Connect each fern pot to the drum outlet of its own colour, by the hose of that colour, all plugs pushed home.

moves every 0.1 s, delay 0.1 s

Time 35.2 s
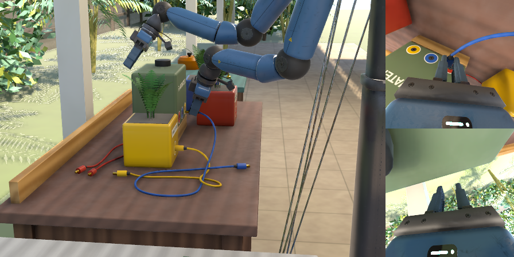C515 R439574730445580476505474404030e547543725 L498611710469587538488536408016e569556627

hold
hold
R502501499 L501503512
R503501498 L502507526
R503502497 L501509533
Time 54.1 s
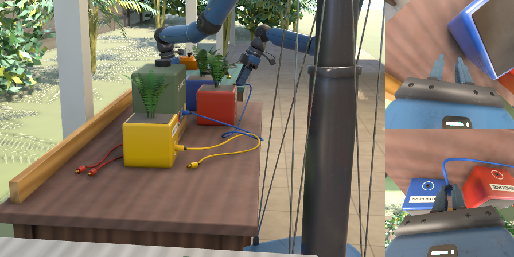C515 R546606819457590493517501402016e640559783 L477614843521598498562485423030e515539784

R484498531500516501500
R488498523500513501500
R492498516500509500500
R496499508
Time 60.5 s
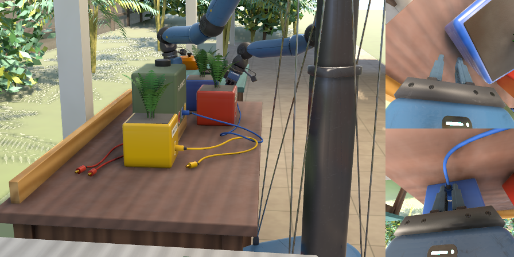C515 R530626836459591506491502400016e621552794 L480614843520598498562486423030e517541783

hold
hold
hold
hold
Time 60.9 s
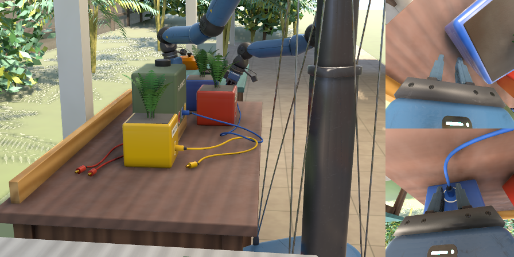C515 R531626836459591506491502400030e621552794 L480614843520598498562486423030e517541783

hold
hold
R499499499
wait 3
R506484499500501501500 L491486499499497500500
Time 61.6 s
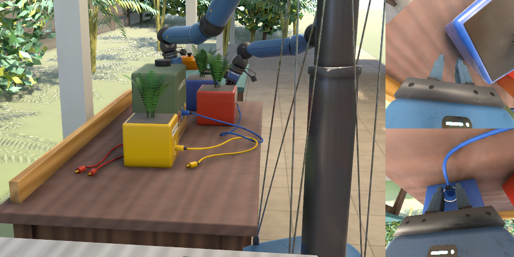C515 R530626836459591506491502400030e621552794 L480614843520598498562486423030e517541783

R512467500500502501500 L479473498499493500500
R515456503501503502500 L465474494499490501500
R516450506501504502500 L455484487499489502500
R516449513501505502500 L451492480500495504500
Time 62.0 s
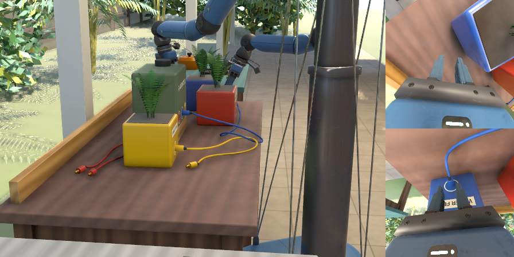C515 R534614837458590508489503401030e627555791 L471606842519598499569485429030e512538783

R513451522501505503500 L454498477500503505500
R509457533501506503500 L465500481500505503500
R504461542501507503500 L477498488500503501500
R499463544500507503500 L489499494
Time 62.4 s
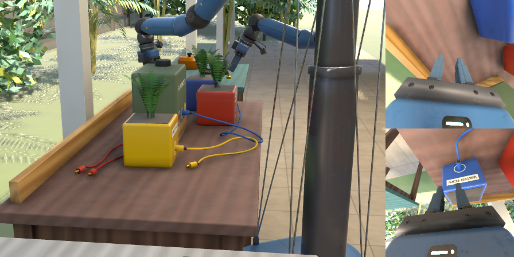C515 R540593846455588513480504402030e630556792 L452604833515599499570489430030e503532782

R494462542499507503500
R489461539498506503500
R484460536497506503500
R479461533498506503500
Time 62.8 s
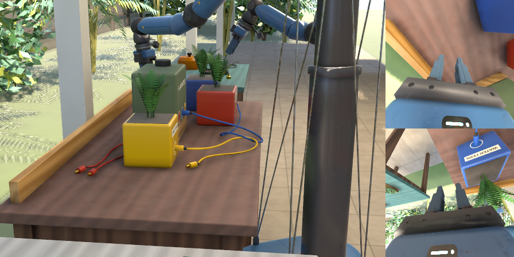C515 R537576864452586516471501404030e622550804 L450604832514599499570489429030e501531781

R474461531499506503500
R473463527499505502500
R474464524500504502500
R480471517501504502500 L500499500
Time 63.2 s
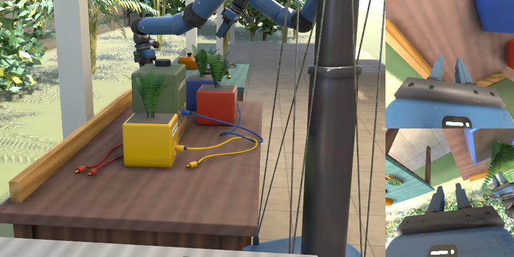C515 R526559878450585518463497407030e610538816 L450604832514599498570489429030e501531781

R488479510
R495489504500501501500
R499495501
hold
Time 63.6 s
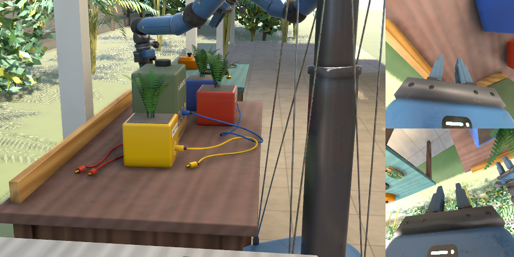C515 R520550884449584520459497409030e604531821 L449604832514599498570489429030e501531782

hold
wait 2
L500500499
L499500499
hold
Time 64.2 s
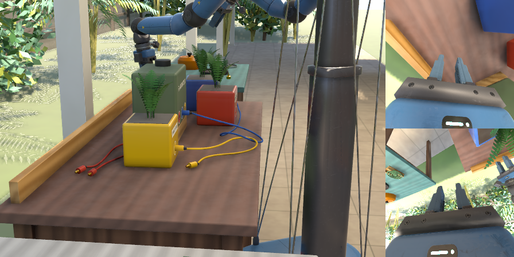C515 R520550884449584520459497409030e604531821 L449604832514599498570489429030e501531781

hold
hold
B499501501
B495503504
B490507509
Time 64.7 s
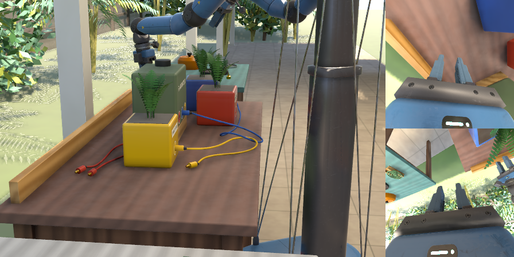C515 R520550883449584520459497409030e604531821 L449604831514599498570489429030e501531781

B485511514
B480514519
B475517523
B470520527
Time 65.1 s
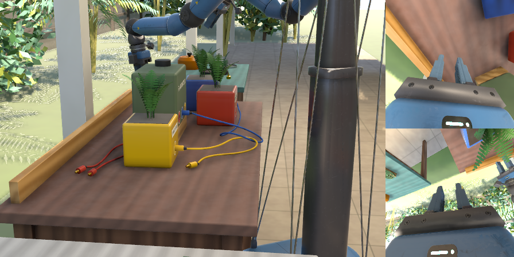C515 R513550873448584517463496407030e599531814 L444604818514599499572489432030e497531770

B466523530
B464524533
B462526536
B459527538
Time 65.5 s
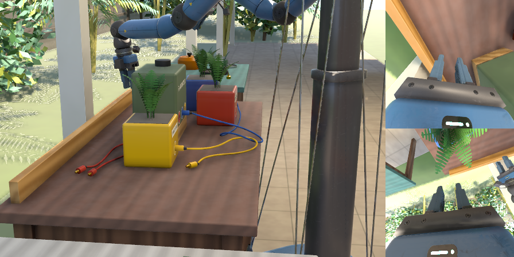C515 R497550846447584513471496404030e588531795 L433604785514599500578489439030e491531743

B457528539
B456529540
B456529541
B456529540
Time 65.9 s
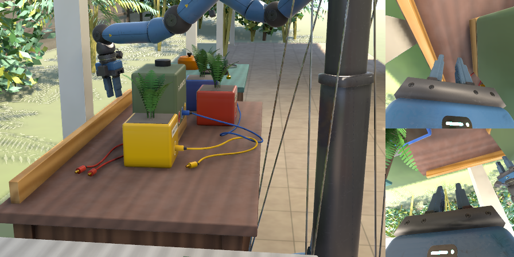C515 R480550810446584506483497402030e577531771 L424604742514599502585489449030e486531706

B458528539
B460527537
B462525535
B465523532
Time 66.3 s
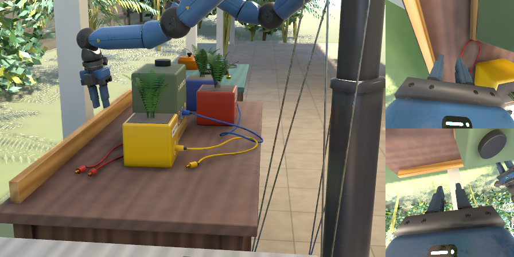C515 R467550771445584500495497400030e568531744 L420604697514599504591489459030e486531670

B469521529
B473519526
B477516522
B481513517
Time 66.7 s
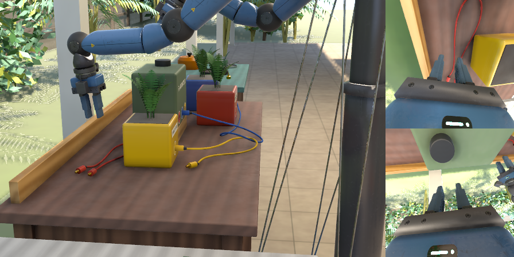C515 R461550741445584495504497400030e564531724 L421604663513599505594489468030e489531642

B486510512
B492506508
hold
hold
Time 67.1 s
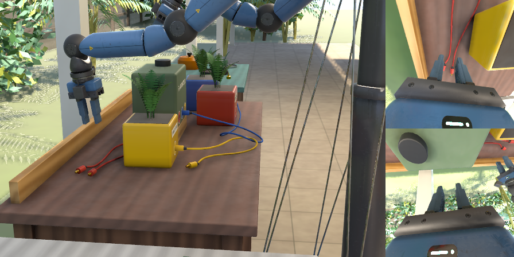C515 R459550727446584493508497400030e563531714 L422604648513599506595489471030e491531630

hold
hold
hold
hold
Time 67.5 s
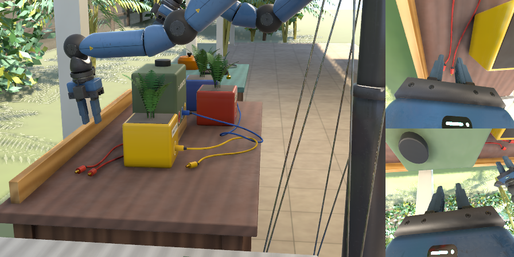C515 R459550729446584492508496400030e563531715 L422604649513599505595489472030e491531630

L502508486500499503500
L504519474499498506500
L506526465499497509500
L506528461499496510500
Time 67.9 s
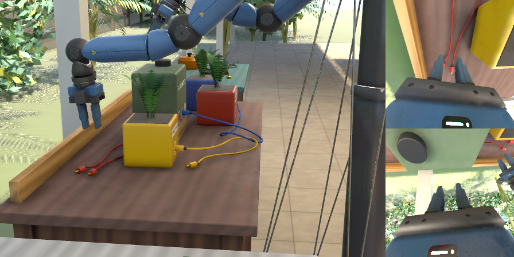C515 R459550728446584493508497400030e563531714 L423608642509599505596493473030e495535627

L506529460499496510500
L505526463498497509500
L504520472498498507500
L502513481499498505500
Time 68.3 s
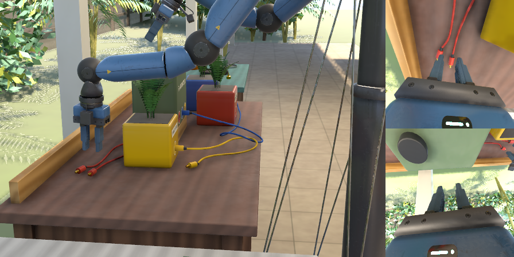C515 R459550728446584493508497400030e563531714 L425620626494600503597506478030e507545619

L501507491
hold
hold
L501499500
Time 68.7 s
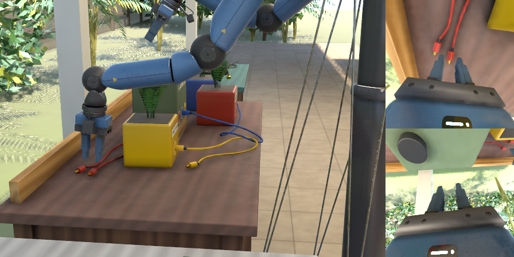C515 R459550728446584493508497400030e563531714 L426624621490599502597510480030e510547618

hold
hold
L500512500497500501494
L499524500494499502500
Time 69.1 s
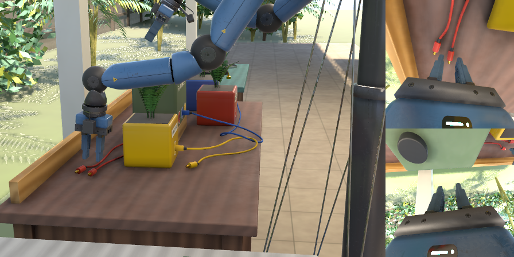C515 R459550728446584493508497400030e563531714 L426624621490599502597510480030e510547618

L499526501
L499521501
L501512500
hold
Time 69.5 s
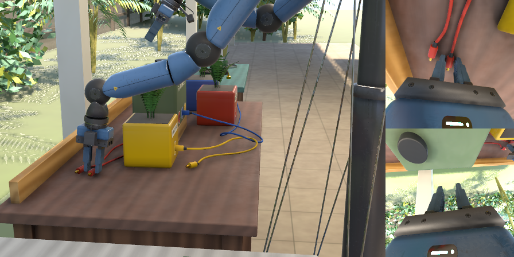C515 R459550728446584493508497400030e563531714 L426635621489599497597511480024e506545619

hold
L500500500500500500476
L500500500
hold
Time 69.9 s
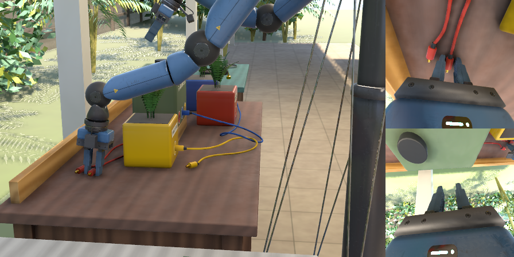C515 R459550728446584493508497400030e563531714 L426635621488599497597511480024e506544619

hold
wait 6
L500500501
hold
hold
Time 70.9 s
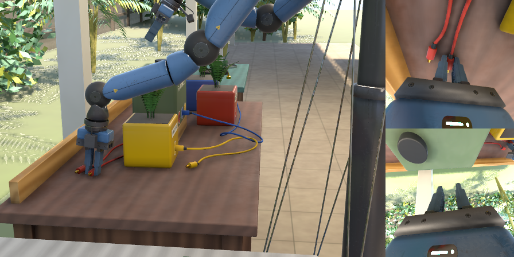C515 R459550728446584493508497400030e563531714 L426635621488599497597511480016e506544619

hold
L501490490500498500500
L503482478500496500500
L504484467500495500500
L505492460500493500500
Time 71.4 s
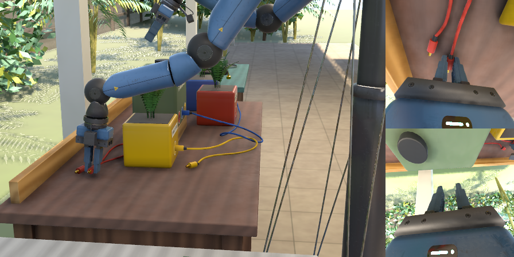C515 R459550728446584492508497400030e563531714 L426631617488599497598511483016e509546617

L506496457500491500500
L508499457499491500500
L510500458499490500500
L512501459500489500500
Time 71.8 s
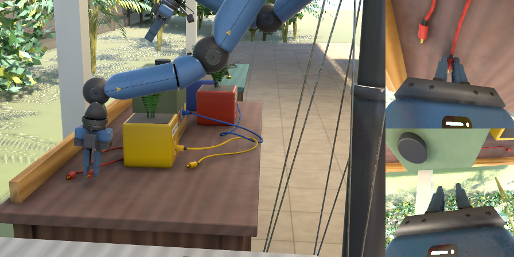C515 R459550728446584493508497400030e563531714 L429629598489599495599511495016e512548611

L513504460500489500500
L513508462500489500500
L510512473500492500500
L505514485499495500514
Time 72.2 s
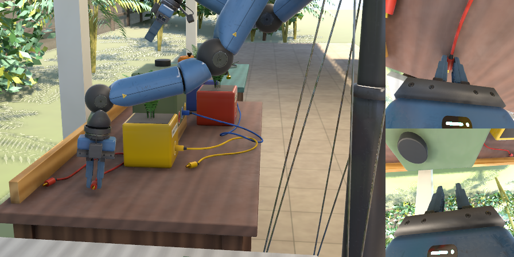C515 R459550728446584493508497400030e563531714 L435631581490599494599511512016e514549605

L502510493
L500503498
L500500500500500500500
hold
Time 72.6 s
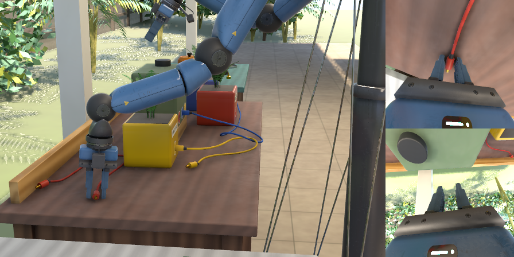C515 R459550728446584493508497400030e563531714 L436635577490599493598511516030e513548603

hold
R492509512500503502500 L502484500499503498500
R483519526501506505500 L506469500497505495500
R477525536502508507500 L515461501495508493500
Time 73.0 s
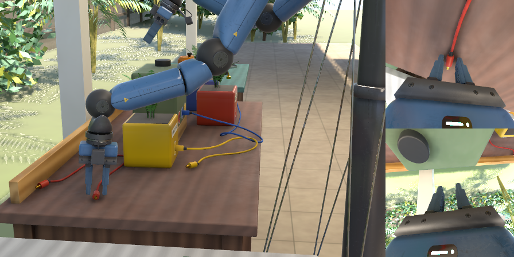C515 R456553731444583494505497400030e563530715 L437631576492599492599509513030e514548603

R475527542502509508500 L527461502493511490500
R475530539502509507500 L538468502492512489500
R475531531502508506500 L546478503491512490500
R480526517501505505500 L550484506490511491500
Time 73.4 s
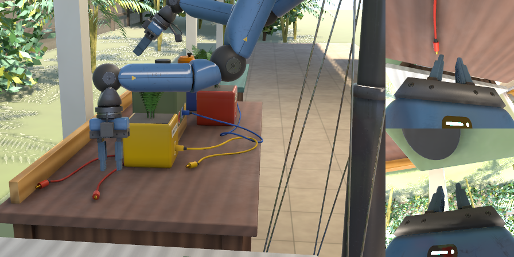C515 R445566748436577504493499400030e560526720 L449616577504598482600496497030e523553607

R487519507501503503500 L550485510488510493500
R494510502 L548483515487509495500
R499503501 L546481519486508497500
L543479522485508499500
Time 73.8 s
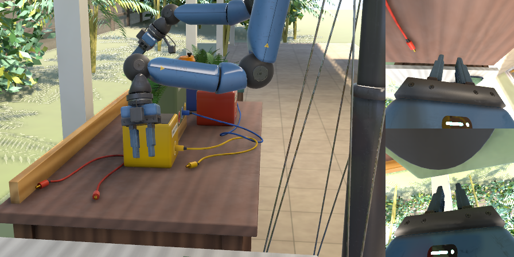C515 R440573751434574507489500401030e555518722 L470609583508593463598486484030e542559614

L541479524484507500500
L538481527485507501500
L535486531488508502500
L531495536491510504500
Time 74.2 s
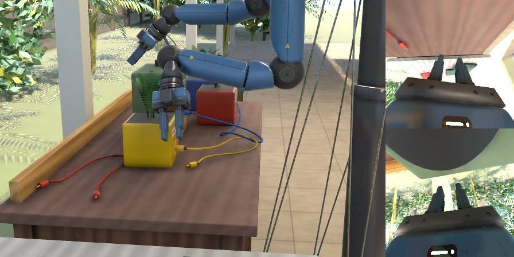C515 R441573751433574507489500401030e555518722 L487600594501582443596483477030e563560616

L527504540495512504500
L520516542501514504500
L512526542505515504500
L507532543508515503500
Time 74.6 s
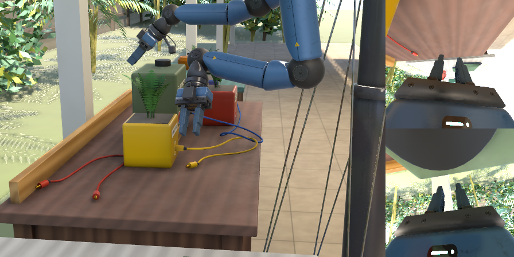C515 R440573751433574507489500401030e555518722 L497604612484579441591488459030e575558607

L504534543509515502500
L503532541509515501500
L503529538509514500500
L502522529507511500500
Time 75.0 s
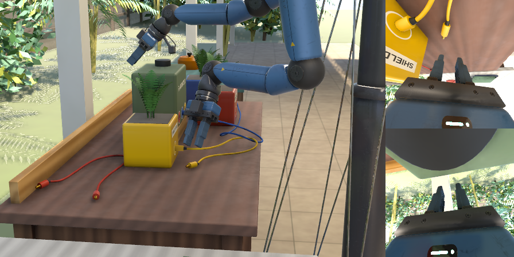C515 R440573751433574507489500401030e555518722 L498618630470584455579496439030e574558601

L501515520505507500500
L500507511503504500500
L500502504
hold
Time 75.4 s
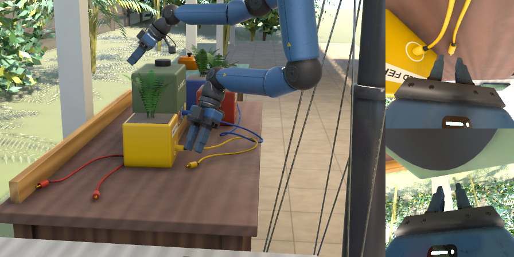C515 R440573751433574507489500401030e555518722 L498623637466587463573500432030e572558601

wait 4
R500500501
hold
hold
hold
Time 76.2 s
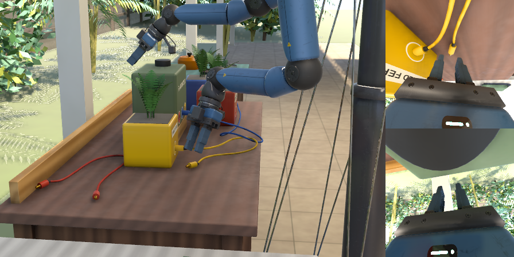C515 R440573751433574507489500401030e555518722 L499623637466587464573500432030e572558601

L500512497501501500500
L500523495501502500500
L501525496
L500521499
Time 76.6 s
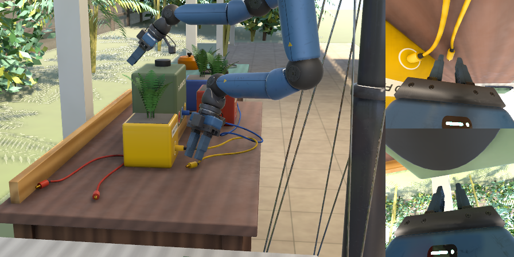C515 R440573751433574507489500401030e555518722 L499630636466587465572500431030e572558601

L500512500
hold
R501499500
L501500500500500500470
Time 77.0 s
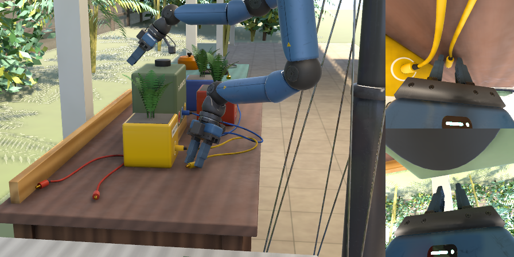C515 R440573751433574507489500401030e555518722 L499634636466587465572500431030e571558602

L500500500
hold
hold
hold
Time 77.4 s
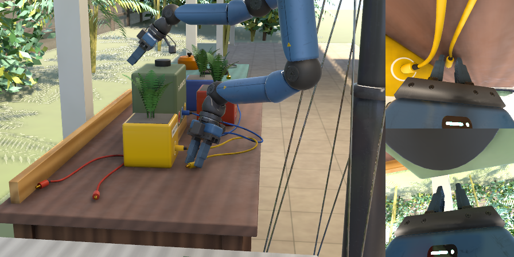C515 R441573751433574507489500401030e555518722 L499634636466587465572500431020e571558602

hold
hold
hold
L500484503501504501500
L500469508503508502500
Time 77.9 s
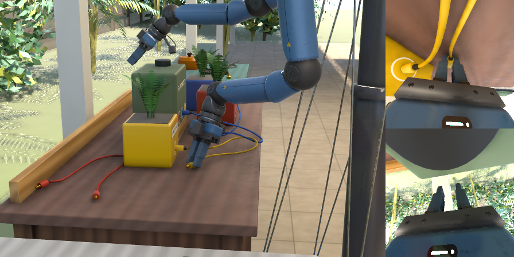C515 R440573751433574507489500401030e555518722 L499634636465587465572501430016e571558602

L501461517504510503500
L502460527505512504500
L502465537506514504500
L503472545506515504500
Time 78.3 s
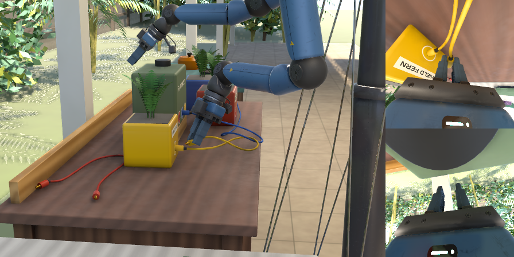C515 R441573751433574507489500401030e555518722 L499617645456587478559509420016e574556596

L503479550506515502500
L502484552505515500500
L502488553505514499500
R500500500 L503491554505514499500
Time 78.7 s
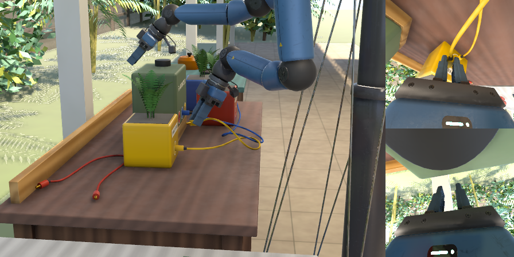C515 R440573751433574507489500401030e555518722 L500608667451587495539517409016e567558598

L503492553504515498500
L502494553504515498500
L502496554504514499500
L501497554505513499500
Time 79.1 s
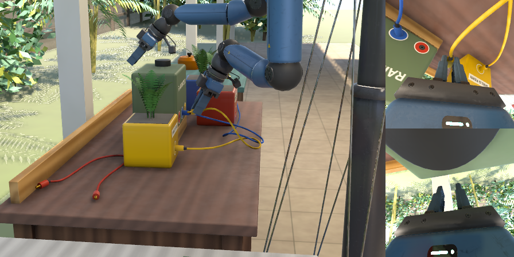C515 R440573751433574507489500401030e555518722 L501605691453588511519522404016e560560609

L499499554506512500500
L499501553506512500500
L499501551506511500500
L499500546506510500500
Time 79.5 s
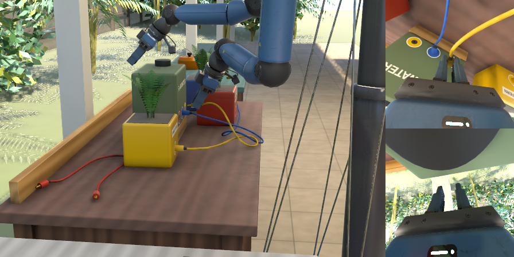C515 R440573751433574507489500401030e555518722 L500605715457586526501530405016e555560623

L499499535505508500500
L499499523504506500500
L499499512
L500499503501501500500
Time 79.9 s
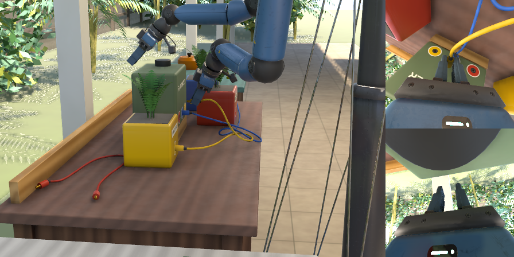C515 R440573751433574507489500401030e555518722 L500605729460584536491536407016e551559632

hold
hold
hold
R503501500 L502507510
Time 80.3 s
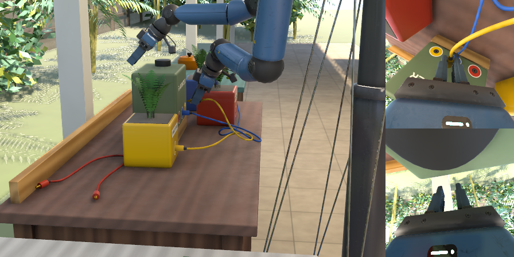C515 R440573751433574507489500401030e555518722 L500605729460584537490536407016e551559632

R505502500500501500500 L503514521
R506503500 L504517526500501500500
R505502500 L503516526
R506503500500501500500 L501515523500501500500
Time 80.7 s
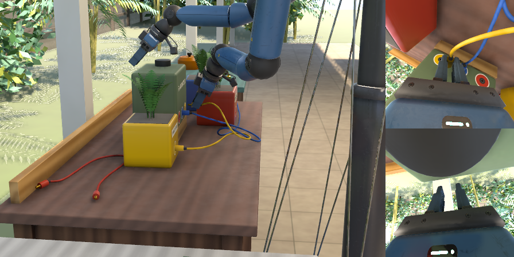C515 R442574751434574508489500401030e557521722 L501611738460584537490536407016e550557639

R506502500 L498512519500501500500
R505502499 L494506511
R502501499 L492501504
R503503499 L491500501
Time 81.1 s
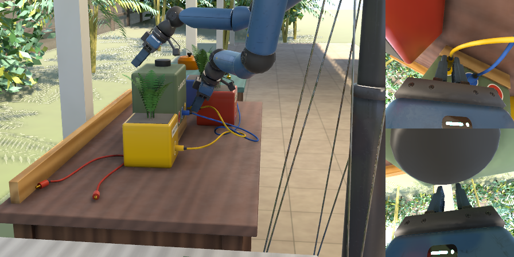C515 R444575751434574508488500401030e559524721 L499616745461584537489536407016e547554647

R504504499 L491499501
R506507500500500499500 L492499501500500501500
R507509500499500498500 L490499501500499502500
R508513499499500497500 L488498502
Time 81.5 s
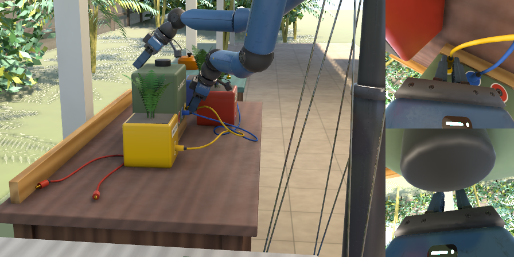C515 R446576751434574508488500401030e560526721 L496616745461584537488536407016e546554648

R510517499499500495500 L487498502501498503500
R512522499499500494500 L485497502501498504500
R514526499498500493500 L482497503501498505500
R517530498498500492500 L479497504
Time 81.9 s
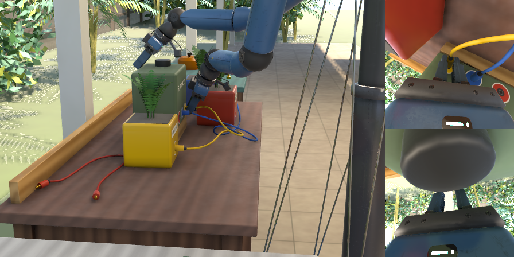C515 R446576751434575508488500401030e560525721 L495616745461584538488536407016e545553649

R518533498498500491500 L476496504501497505500
R519534498 L479496504501497505500
R498502502500500500500 L498502501500500500500
hold
